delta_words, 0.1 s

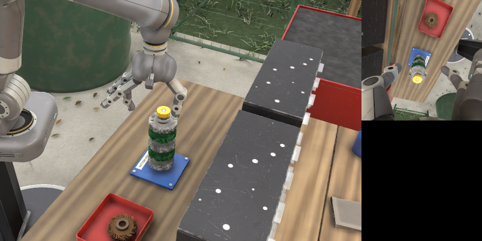R -30 662 849, 0 100 0, -99 0 13, 99, tips 0 -63 176, 30 125 157, 0 60 178, -30 125 157. Camera 1012, 4 64 77, 100 -7 0

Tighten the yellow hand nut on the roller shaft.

done
